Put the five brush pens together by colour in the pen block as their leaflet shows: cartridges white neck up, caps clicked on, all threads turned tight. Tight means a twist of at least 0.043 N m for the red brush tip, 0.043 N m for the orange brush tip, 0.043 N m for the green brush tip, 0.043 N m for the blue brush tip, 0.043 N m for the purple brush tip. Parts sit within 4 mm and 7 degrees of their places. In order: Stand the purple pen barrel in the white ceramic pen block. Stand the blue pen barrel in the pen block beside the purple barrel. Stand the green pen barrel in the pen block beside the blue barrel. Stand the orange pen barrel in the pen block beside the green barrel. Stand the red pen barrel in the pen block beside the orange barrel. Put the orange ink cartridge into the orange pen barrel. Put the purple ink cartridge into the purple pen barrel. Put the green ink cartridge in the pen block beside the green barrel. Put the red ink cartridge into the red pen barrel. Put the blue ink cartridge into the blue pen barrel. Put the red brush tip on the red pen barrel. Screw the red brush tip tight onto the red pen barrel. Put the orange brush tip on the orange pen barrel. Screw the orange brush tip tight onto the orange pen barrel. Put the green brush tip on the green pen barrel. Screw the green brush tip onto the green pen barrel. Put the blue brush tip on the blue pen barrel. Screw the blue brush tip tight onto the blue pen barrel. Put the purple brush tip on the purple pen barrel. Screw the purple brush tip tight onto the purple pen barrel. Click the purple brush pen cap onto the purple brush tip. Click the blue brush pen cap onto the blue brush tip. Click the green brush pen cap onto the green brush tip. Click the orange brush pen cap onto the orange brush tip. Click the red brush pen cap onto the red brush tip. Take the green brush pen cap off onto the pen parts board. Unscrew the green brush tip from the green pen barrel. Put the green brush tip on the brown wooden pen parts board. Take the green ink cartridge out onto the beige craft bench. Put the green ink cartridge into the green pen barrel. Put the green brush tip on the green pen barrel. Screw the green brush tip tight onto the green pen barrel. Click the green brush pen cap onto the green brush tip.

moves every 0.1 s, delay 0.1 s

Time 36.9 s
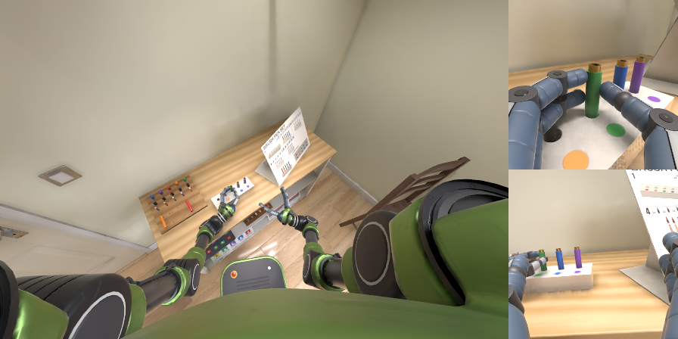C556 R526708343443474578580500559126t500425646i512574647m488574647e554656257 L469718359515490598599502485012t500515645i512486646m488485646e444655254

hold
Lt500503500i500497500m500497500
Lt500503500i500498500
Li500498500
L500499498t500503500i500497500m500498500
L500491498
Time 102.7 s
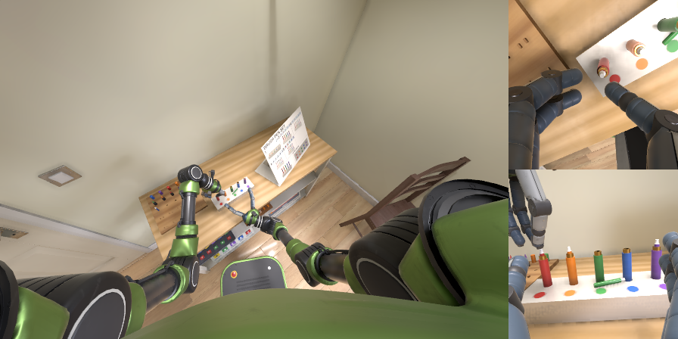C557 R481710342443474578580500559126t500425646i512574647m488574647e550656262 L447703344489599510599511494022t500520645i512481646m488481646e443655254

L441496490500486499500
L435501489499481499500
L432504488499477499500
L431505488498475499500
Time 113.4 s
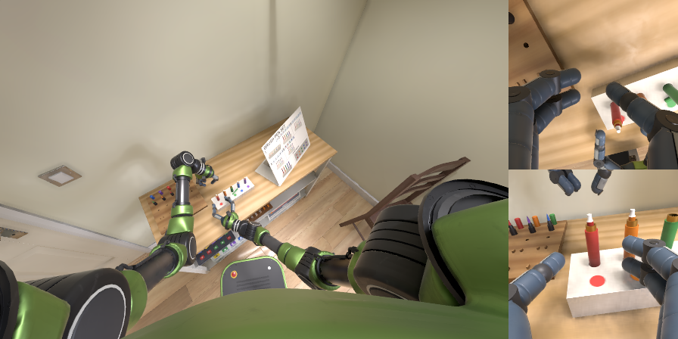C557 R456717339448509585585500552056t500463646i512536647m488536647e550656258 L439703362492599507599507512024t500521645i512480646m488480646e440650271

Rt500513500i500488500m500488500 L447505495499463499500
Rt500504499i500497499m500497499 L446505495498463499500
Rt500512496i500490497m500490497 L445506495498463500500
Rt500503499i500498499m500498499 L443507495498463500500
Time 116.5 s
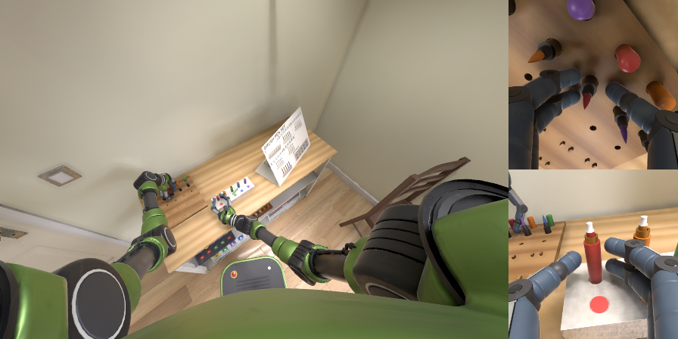C557 R452718345448511584585500553023t500480646i512519647m488519647e545655263 L382726358498600493524507597024t500521645i512480646m488480646e423646274

Rt500504500i500496500m500496500 Lt500497500i500504500m500504500
Rt500505500i500495500m500495500 Lt500496500i500505500m500505500
Rt500505500i500495500m500495500 Lt500496500m500505500
Rt500505500i500495500m500495500 Lt500496500i500505500m500505500
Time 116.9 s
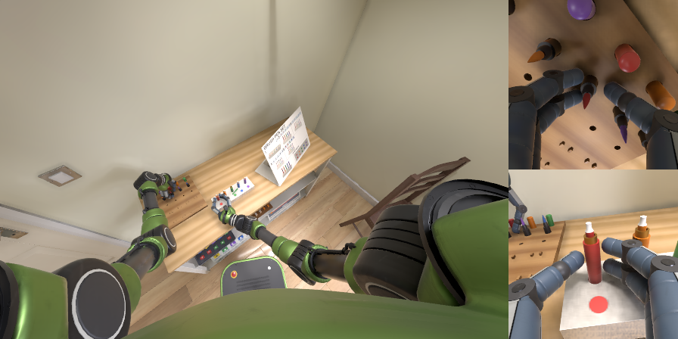C557 R452718345448511584585500553017t500482646i512517647m488517647e545655263 L382726358498600493524507597019t500519645i512482647m488483647e423646274

Rt500505500i500495500m500495500 Lt500496500i500505500m500505500
Rt500501500i500497500m500499500 Lt500496500i500505500m500505500
Rt500510496i500493497m500493497 Lt500499500i500505500m500505500
Rt500519490i500486493m500485493 L501500499t500502501i500501500m500505500
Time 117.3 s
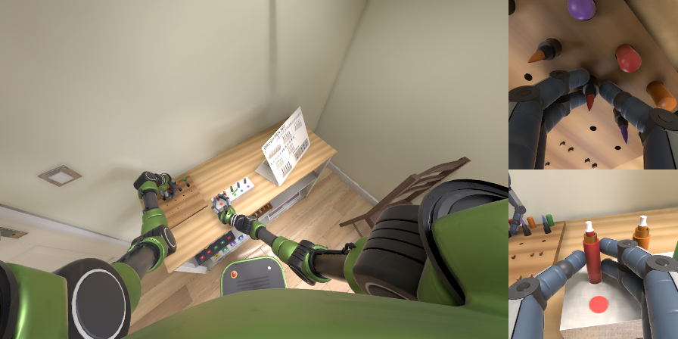C557 R452718345448511584585500553011t500485646i512513647m488514647e545655263 L382726358498600493524507597009t500514645i512488647m488489647e423646274

Rt500526485i500480490m500480490 Lt500499500m500501499
Lt500495498i500504498m500503498
Rt500524487m500480491 Lt500490496i500508497m500506497
Lt500488495i500510496m500509496
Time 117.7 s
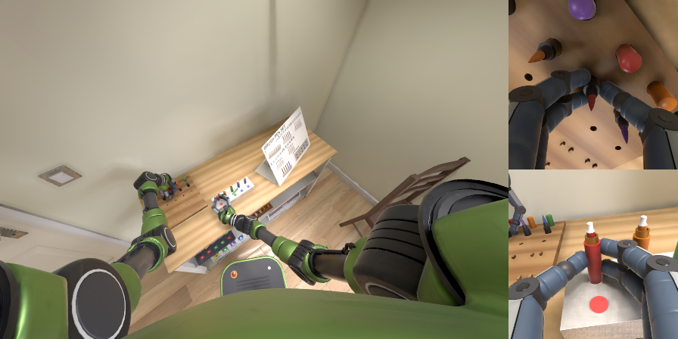C557 R452718345448511584585500553008t500488644i512512646m488513646e545655263 L382726358498600493524507597006t500513645i512489646m488491646e423646274

L501498499
L501491499
L501483499i500510496
L503473499m500507497
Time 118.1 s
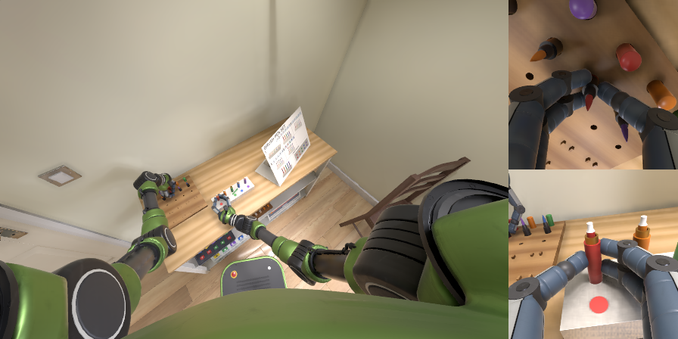C557 R452718345448511584585500553008t500488644i512512646m488513646e545655263 L382725358498600493524507597004t500512644i512490646m488492646e423646274

L507466499
L519462497499501500500
L532462495
L546466492499502500500
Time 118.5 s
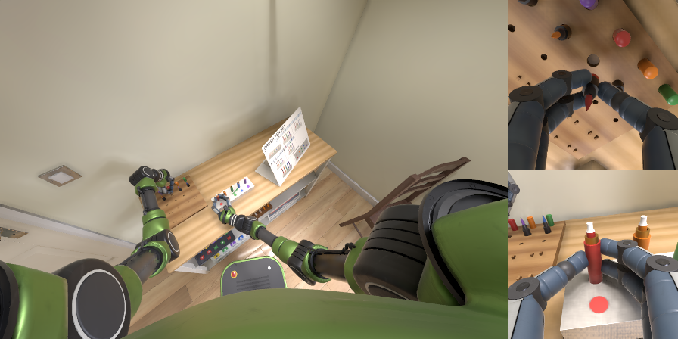C557 R452718345448511584585500553008t500488644i512512646m488513646e545655263 L386713358498600493525508597003t500512644i512490646m488492645e426648271

L556471491499503500500
L561476490498504500500
L563479491498504500500
L563482491498504500500
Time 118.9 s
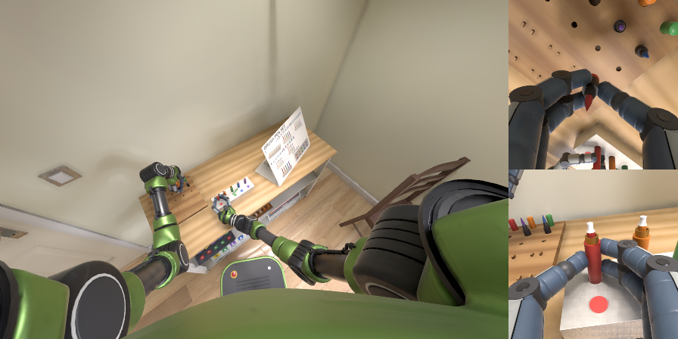C557 R452718345448511584585500553008t500488644i512512646m488513646e545655263 L405703355497600492528509596003t500512644i512490646m488492645e434652264

L564483490498503500500
L565485490498503500500
L564486490
L560490490
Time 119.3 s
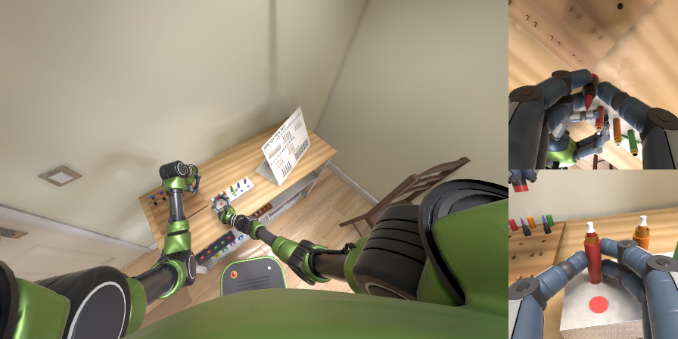C557 R452718345448511584585500553008t500488644i512512646m488513646e545655263 L429697351495599490532511594003t500512644i512490646m488492645e441654257

L555495491t500492497i500509496m500505498
L545504493t500491497i500510496m500506498
Rt500523488i500479490m500479490 L535512494t500495498i500507497m500503499
L521516496
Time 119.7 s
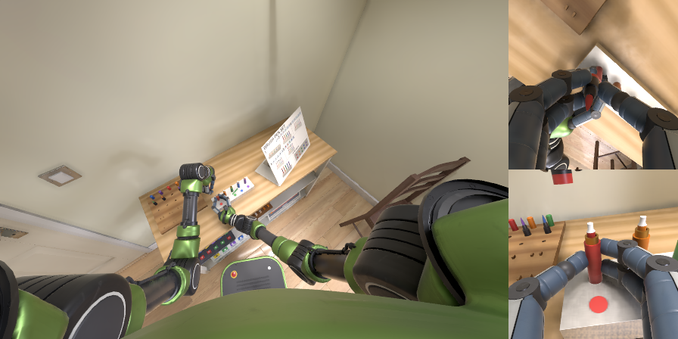C557 R452718346448511584585500553008t500488644i512512646m488513646e544655263 L447696349495599489532512594003t500512644i512490646m488492646e444655254

L511516498t500494498
L504510499
hold
hold
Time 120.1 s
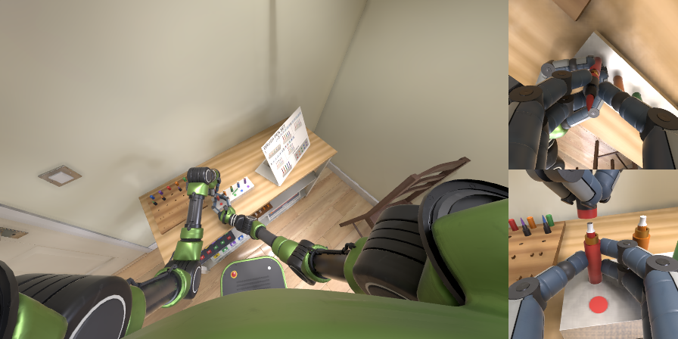C557 R452718345448511584585500553008t500488644i512512646m488513646e544655263 L451702348496599489532512594004t500512644i512490646m488492646e445655252

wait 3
L500500499
hold
hold
L500499499
hold
hold
L501501497504500500500
L503503496507500499500
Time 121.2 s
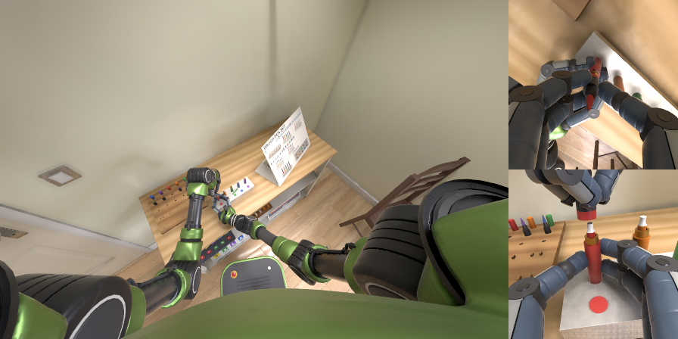C557 R452718345448511584585500553008t500488644i512512646m488513646e544655263 L451702348496599489532512594004t500512644i512490646m488492646e445655252

L503505496507500499500
L502506498
L500507499
L500506499500501500500
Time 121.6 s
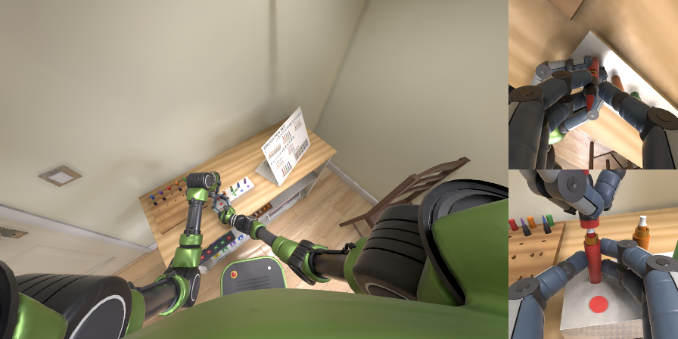C557 R452718346448511584585500553008t500488644i512512646m488513646e544655264 L452703347497600496532505594004t500512644i512490646m488492646e445656247

L500504499500507500500
L501502499500515500500
L501502498500527500500
L501501498499537500500
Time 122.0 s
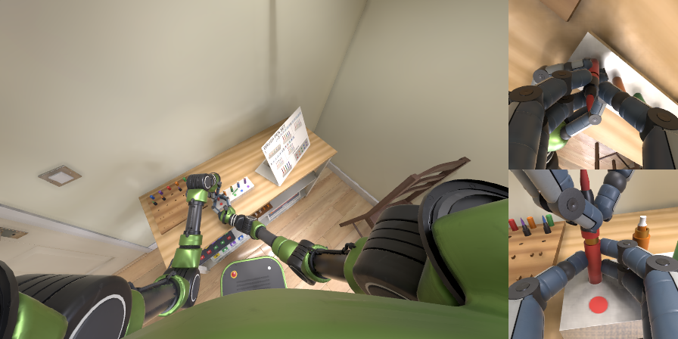C557 R452718345448511584585500553008t500488644i512512646m488513646e544655263 L452705347497600496540505592004t500512644i512490646m488492646e445656247

Rt500522489 L501501499499542500500
L501501499499544500500t500493497i500508497
L501501499500544499500t500491496i500509496
L501500498499545499500t500490496i500510496m500504499
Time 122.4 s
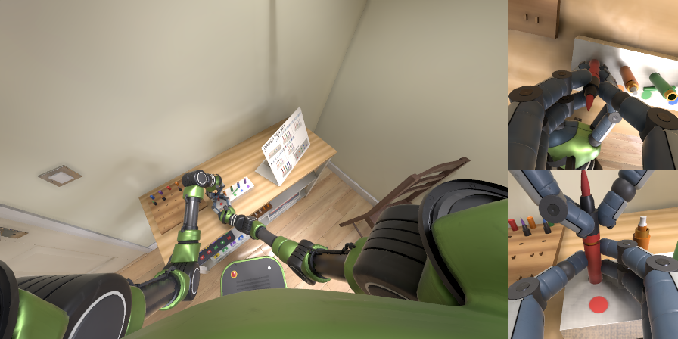C557 R452718346448511584585500553008t500488645i512512646m488512646e544655263 L452706347495600498578506562004t500512644i512490646m488492646e444655251

L500499499499545500500
L500499499499545500500m500505498
L500499499499544500500
L500499499499542499500
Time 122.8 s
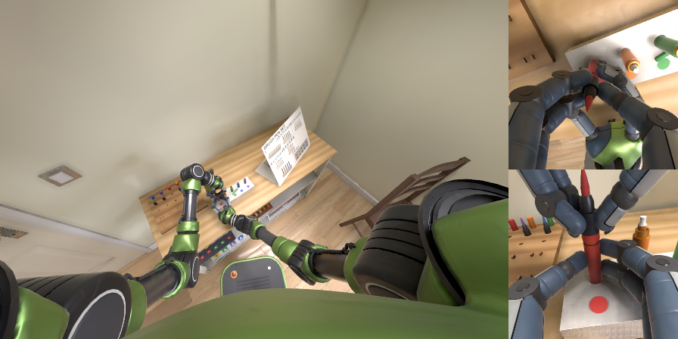C557 R452718346448511584585500553008t500487645i512512646m488512646e544655263 L452706347494600500599506510003t500512644i512490646m488492646e444654259

L501499498499535499500
L501499498499526500500
L501499499500515500500t500492497i500509496m500503499
L501499499500507500500
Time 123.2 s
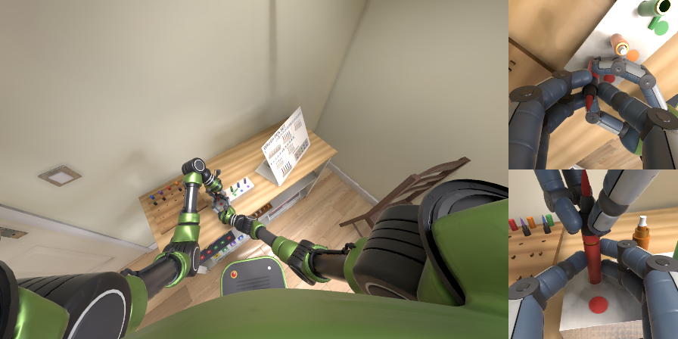C557 R452718345448511584585500553008t500487645i512512646m488512646e545655263 L452706346495600502593505465003t500512644i512490646m488493646e443652265

hold
L500499499
hold
L500499499500499501500t500494497i500507497m500503499
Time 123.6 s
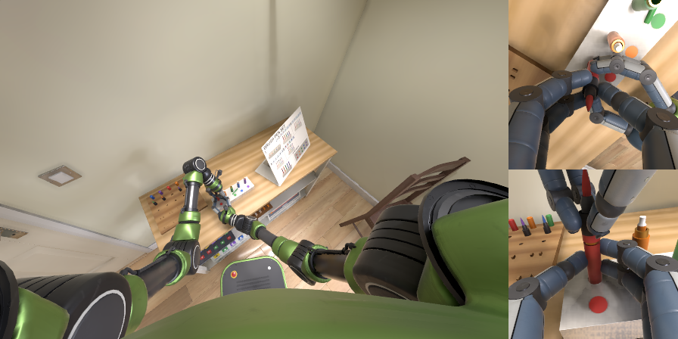C557 R452718345448511584585500553008t500488645i512512646m488512646e544655263 L452706346495600502591505459003t500512644i512490646m488492646e443652266

L501499500501498504500t500498499i500502499m500501500
L502499500503496507500t500501500i500499500m500499500
L502499499503495507500t500502500i500498500m500498500
L501499499502491504500t500503500i500497500m500496500
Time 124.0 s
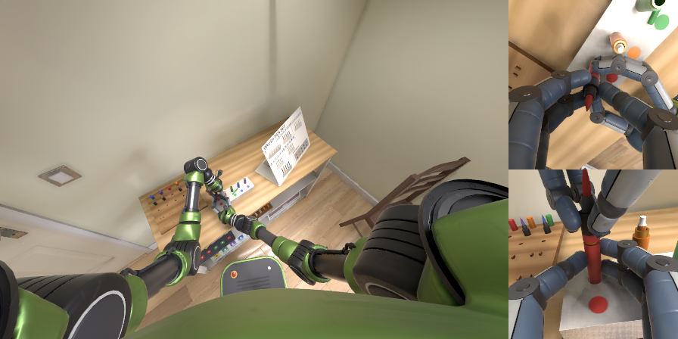C557 R452718345448511584585500553008t500488645i512512646m488512646e544655263 L452706346491600503592509461005t500513644i512489646m488492646e444652265

L500499500501475501500t500504500i500496500m500495500
L500499501501456500500t500506501i500494500m500490500
L500499501501444500500t500503501
L501499500501440500500t500502501m500495501
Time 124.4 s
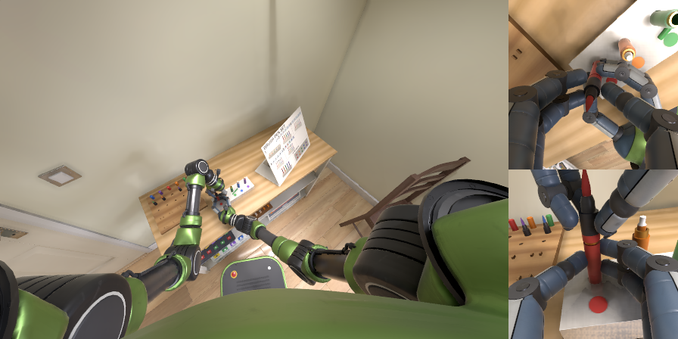C557 R452718345448511584585500553008t500487645i512512646m488512646e544655263 L452706347487599501598513489015t500517645i512485646m488486646e444653262

L501499500501439500500
L500500500502438500500t500496500i500504500m500503500
L500500500502438501500t500495500m500505500
L500499500502442501500t500495500i500504500m500505500
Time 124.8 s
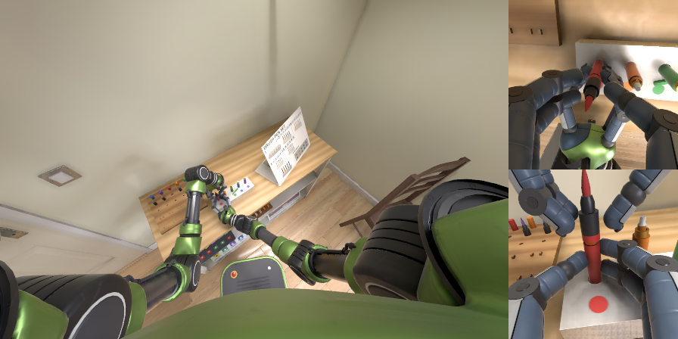C557 R452718345448511584585500553008t500487645i512512646m488512646e544655263 L452706347489599492578514560019t500518646i512482646m488482647e445655255

L501499501502458500500t500495500i500504500m500505500
L501499501502476500500i500504500m500505500
L501500500501493500500t500498499i500501500m500501499
L501500499500506500500t500495497i500503498m500504498
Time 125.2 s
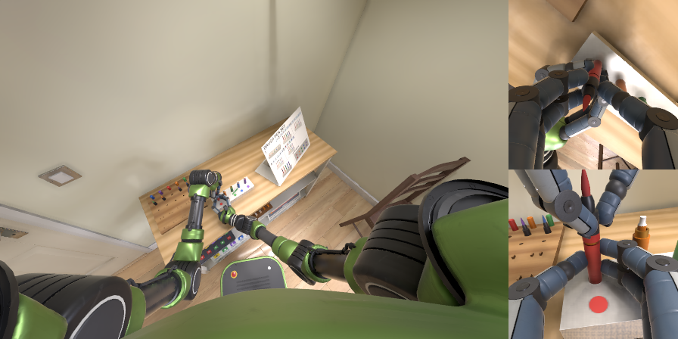C557 R452718346448511584585500553008t500487645i512512646m488512646e544655263 L452706348495599489533512593008t500513646i512487646m488487647e445655251

L501500498499526500500t500490495i500506497m500507497
L502500498499545500500t500489495i500508497m500508497
L502499498499557500500i500508497m500508497
L502499498499561500500t500492497i500507498m500506498
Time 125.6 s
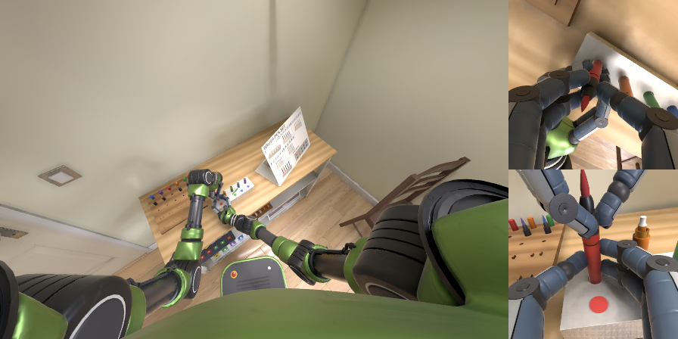C557 R452718345448511584585500553008t500487645i512512646m488512646e544655263 L452707347491599490556513582004t500510644i512489645m488489646e445655252

L502499497499562499500t500490496i500507497m500507497
L501499497499563499500
L501499497499563499500
L500498498499559499500
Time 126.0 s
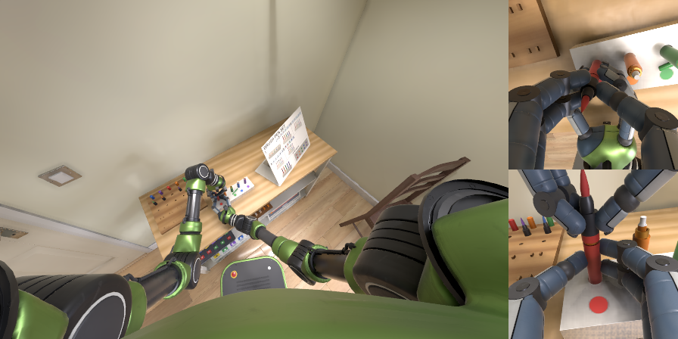C557 R452718345448511584585500553008t500487645i512512646m488512646e544655263 L452707347486599498597514518004t500510644i512489645m488490645e445654258

L501498498499543499500t500495498i500504499m500504499
L501498499499524500500t500503500i500497500m500497500
L500499499499507500500t500509501i500493501m500492501
L499499500500495500500t500509502i500493501m500492501
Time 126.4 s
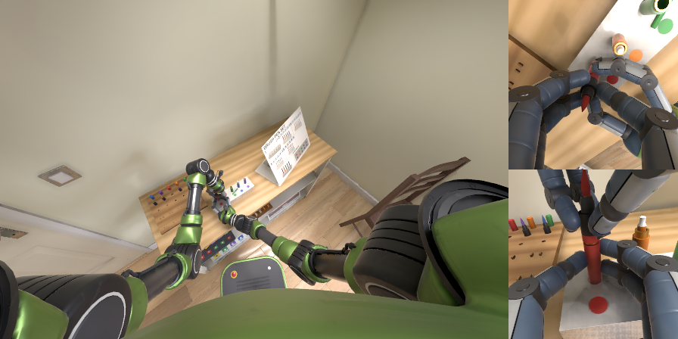C557 R452718345448511584585500553008t500487645i512512646m488512646e544655263 L452707346488599505592513462006t500511644i512488646m488489646e444653264

L499499501500474500500t500507501m500493501
L499499501501455501500m500497500
L500499501501442501500t500501500i500499500m500499500
L501499500501439500500
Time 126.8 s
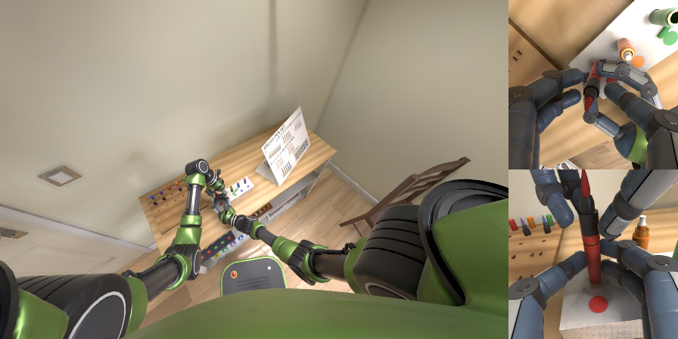C557 R452718345448511584585500553008t500487645i512512646m488512646e544655263 L452706347487599501598514487022t500520645i512481647m488481647e444653262

L501499500502438500500
L500499500502438500500t500496500i500505500m500504500
L500499500502438500500t500495500m500505500
L500499500502441500500t500495500i500505500m500505500
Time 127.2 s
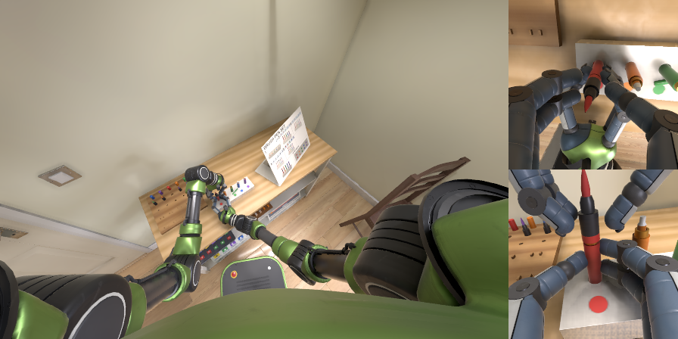C557 R452718345448511584585500553008t500487645i512512646m488512646e544655263 L452706347488599493584514552022t500520646i512481647m488481647e445655255

L501500500502457500500t500495500i500505500m500505500
L501500501502476501500t500495500i500505500m500505500
L501500501501493501500t500497499i500503499m500503499
L501500500500505500500t500493497i500506498m500506498
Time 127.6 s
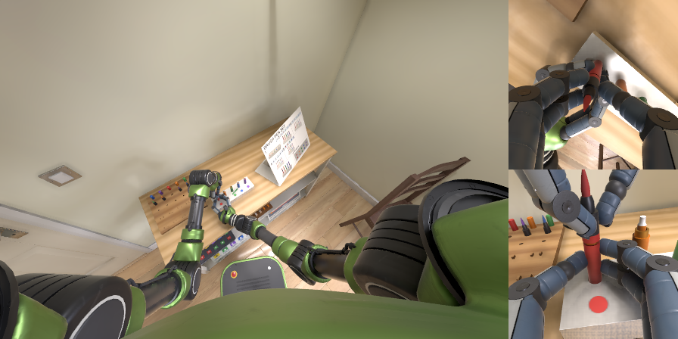C557 R452718346448511584585500553008t500487645i512512646m488512646e544655263 L452706348495599489534512593008t500513646i512488647m488487647e445655251

L501500498499526500500t500489495i500509496m500509496
L502500497499545500500t500489495i500509496
L502499498499558500500t500489495i500509496m500509496
L502499498499561499500m500508497
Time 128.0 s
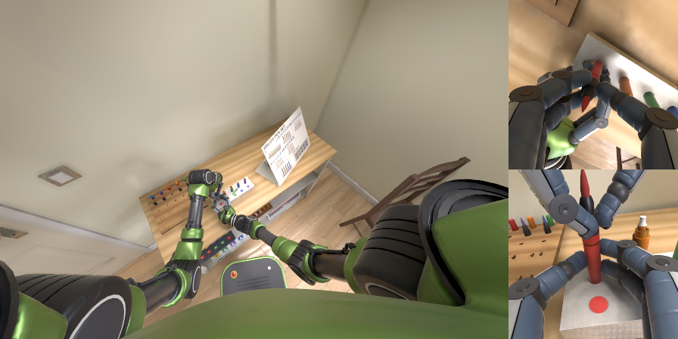C557 R452718345448511584585500553008t500487645i512512646m488512646e544655263 L452707347491599490556514582004t500511644i512490646m488490646e445655252

L502499498499562499500t500490496
L502499497499562499500
L501499497499563499500
L500499497499559499500t500492497i500507498m500506498
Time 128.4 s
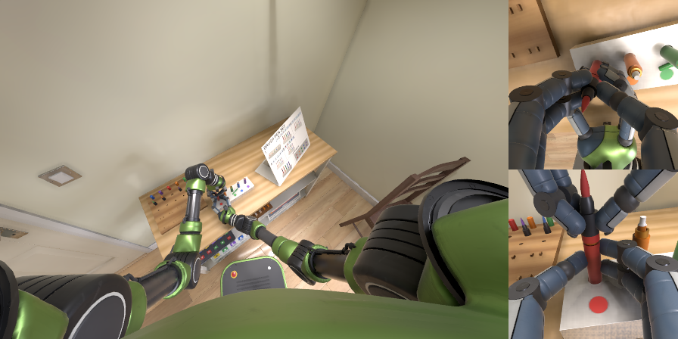C557 R452718345448511584585500553008t500487645i512512646m488512646e544655263 L452707347486599497595514528003t500510644i512490646m488490646e445654258

L500499498499543499500t500497499i500502499m500502499
L501498499499524500500t500501500i500499500m500499500
L500498499499507500500t500502500i500498500m500498500
L499498500500495500500t500503500i500497500m500497500
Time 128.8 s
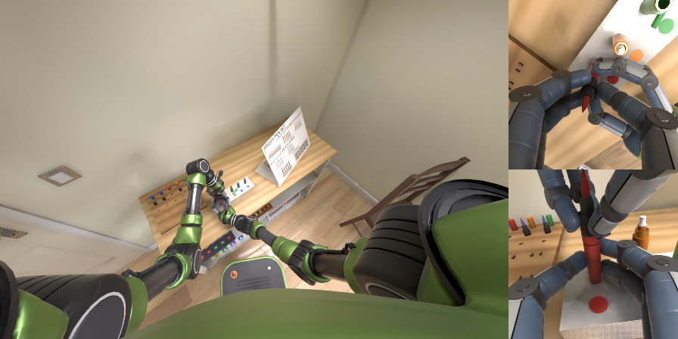C557 R452718345448511584585500553008t500487645i512512646m488512646e544655263 L452707346488599505592513462005t500511645i512489646m488488646e444653264

L499499501500474500500t500504500i500496500m500496500
L500499501501455501500t500506500i500494500m500494500
L500499501501442500500t500506500
L501499500502439500500t500504500
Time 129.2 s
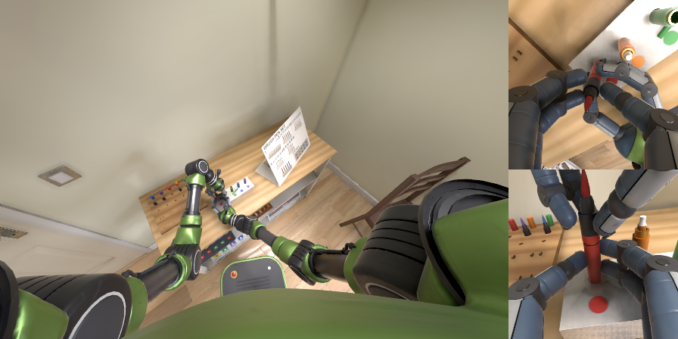C557 R452718345448511584585500553008t500487645i512512646m488512646e544655263 L452706347486599501598514487015t500516645i512485646m488484646e444653262

L500499500502438500500
L500500500502438500500t500497501i500504500m500503501
L500500500502438500500
L500499501502441500500t500496500i500505500m500504500
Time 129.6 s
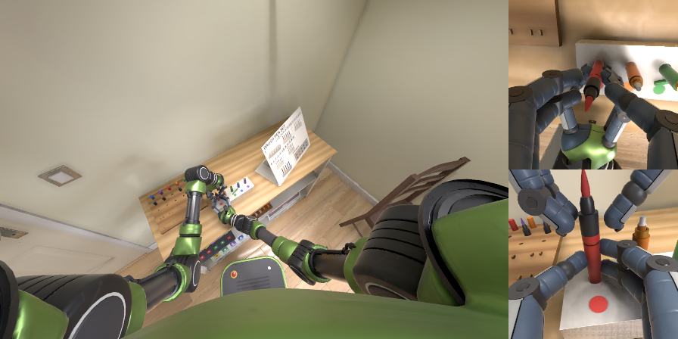C557 R452718345448511584585500553008t500487645i512512646m488512646e544655263 L452706347488599493584514552021t500520645i512482646m488481646e445655255

L501499501502457500500t500495500i500505500m500506500
L501499501501475500500t500495500i500504500m500506500
L501500500t500498500i500501500m500502500
L501500499500497501500t500498499i500502499m500502499
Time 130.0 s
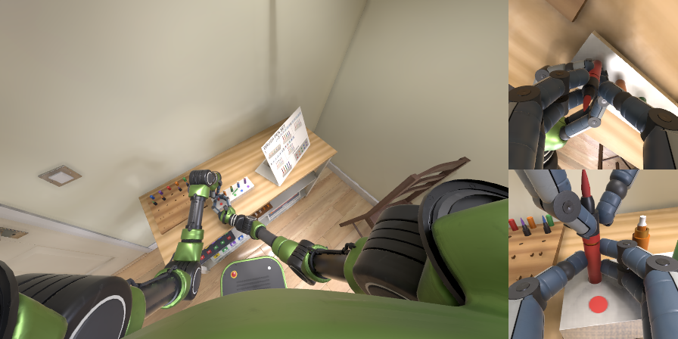C557 R452718346448511584585500553008t500487645i512512646m488512646e544655263 L452706348495599489533512593009t500514645i512488647m488487647e445655251

Lt500493497i500506498m500506497
Lt500489495i500509496m500509496
hold
Lt500493497i500507497m500507497
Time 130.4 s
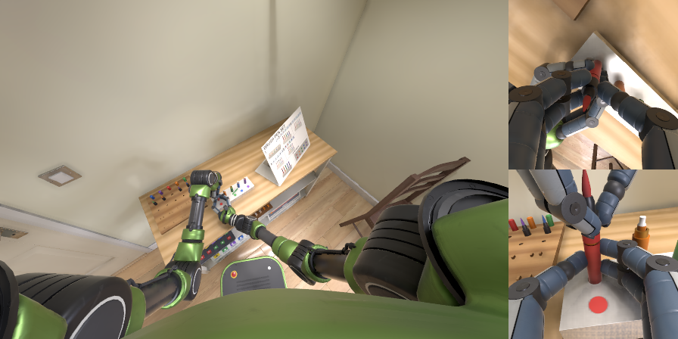C557 R452718346448511584585500553008t500487645i512512646m488512646e544655263 L452706348494599489531513594005t500511644i512490646m488489646e446655251

L500499500500503500500t500494498i500506498m500506498
L501499499500509500500
R500500499 L501499499500526500500
L502500498499545500500
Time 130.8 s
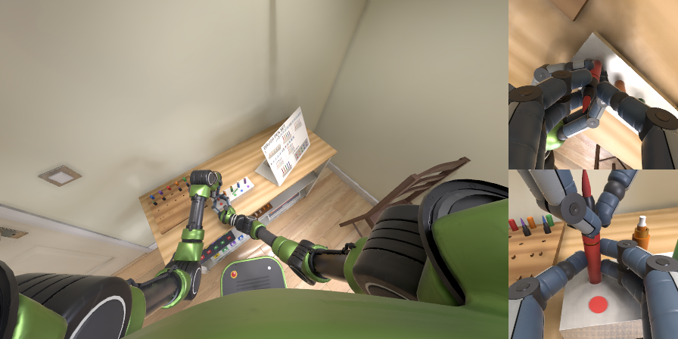C557 R452718346448511584585500553008t500487645i512512646m488512646e544655263 L452706348494599489535513593004t500511644i512490646m488489646e445655251

Rt500522489m500479489 L502499498499557500500
L502499498499561499500t500493497
L502499497499562499500t500492496i500508497m500507497
L502499497499563499500t500490496m500508497
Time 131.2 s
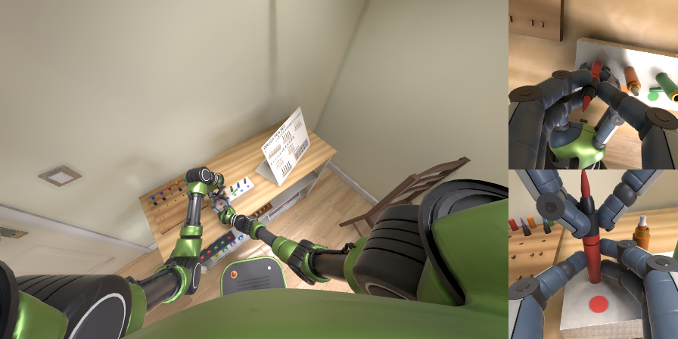C557 R452718346448511584585500553008t500487645i512512646m488512646e544655263 L452707347488599492577514562004t500511644i512490646m488489646e445655255

L501499497499563499500t500490496i500509497
L500499498499559499500t500493497i500507498m500506498
L501499498499543499500t500498499i500502499m500502499
L501499499499524500500t500501500i500499500m500499500
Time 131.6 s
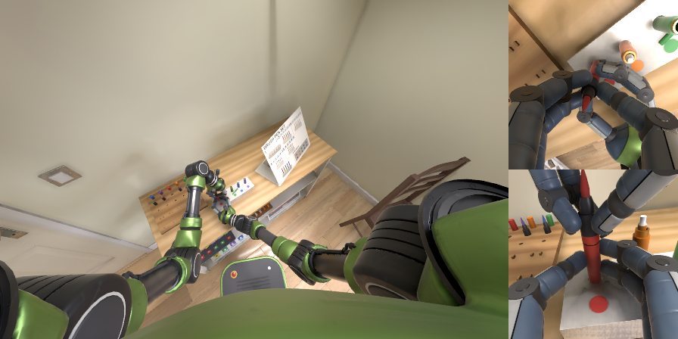C557 R452718345448511584585500553008t500487645i512512646m488512646e544655263 L452707346487599503597514480004t500511644i512490646m488490646e444653262

L500499499499507500500t500502500i500498500m500498500
L499498500500494500500t500503500i500497500m500497500
L499498501500474500500t500504500i500496500m500496500
L499499501501455501500t500506501i500493500m500494500
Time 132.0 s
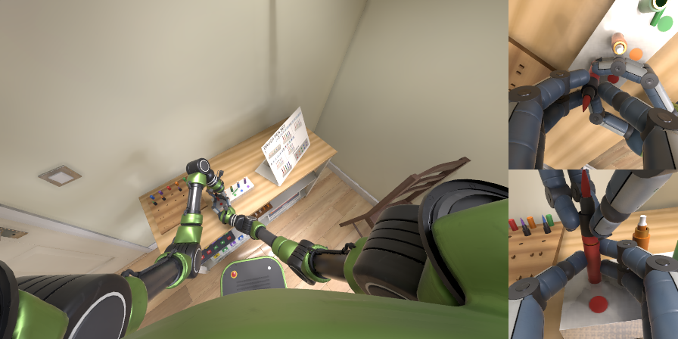C557 R452718345448511584585500553008t500487645i512512646m488512646e544655263 L452707346488599505592513463009t500513644i512488646m488487646e444652264

L500500501501443500500i500495500
L501500500501439500500
L501499500502438500500
L500499500502438500500t500496500i500504500m500504500
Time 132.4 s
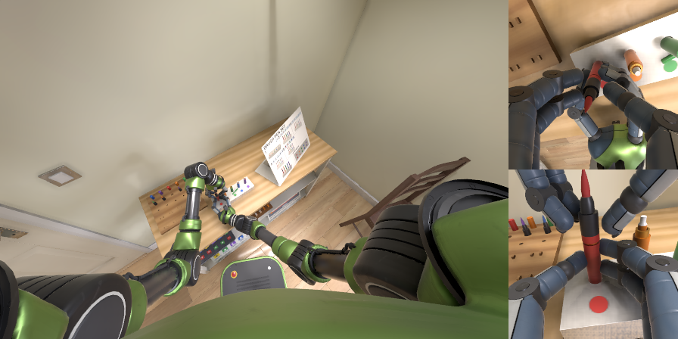C557 R452718345448511584585500553008t500487645i512512646m488512646e544655263 L452707347487599496596514525020t500519645i512482646m488482646e444654258

L500499500502438500500
L500499501502441500500t500495500i500505500m500504500
L501499501502457500500t500495500i500505500m500504500
L501499501501476500500i500504500m500504500
